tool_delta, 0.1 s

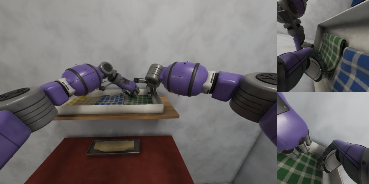R 71 219 545, 0 96 29, 16 -29 94, 11, tips 15 33 124, 21 56 125, 4 63 126, -13 62 122. L -44 220 545, 12 79 60, -98 0 20, 19, tips 15 -30 124, 22 -64 126, 4 -66 125, -13 -64 122. Base. Head 0 20. Camera 621, 0 34 94, 100 0 0

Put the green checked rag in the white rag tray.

R501500499500500500515t500494501i500510500m500503500r501504500 L500503499500500500514t500507500i499493500m500496500r501494500 B500500500 E500500
